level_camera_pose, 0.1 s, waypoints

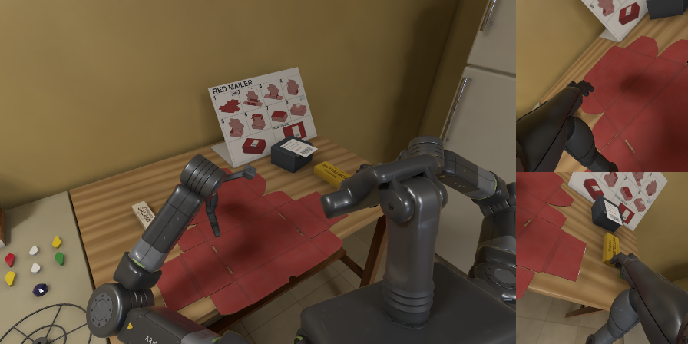R 313 565 676, 0 100 -1, -33 1 94, 96, tips 15 -36 106, 21 129 107, 4 131 108, -13 131 105, -31 124 85. L -134 554 604, 0 100 0, 33 0 -94, 96, tips 15 36 106, 21 -130 107, 4 -130 108, -13 -131 104, -30 -123 85. Base. Camera 1496, -1 57 82, 100 2 0
R578641419500600499467501594096t500500500i500500500m500500500r500500500l500500500 L467638401500600500533500406096t500500500i500500500m500500500r500500500l500500500 B500500500

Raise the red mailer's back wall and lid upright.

R579641418500600500467500594096l500501498 L467638400500600500533500406096t500500501l500499499 B473478574
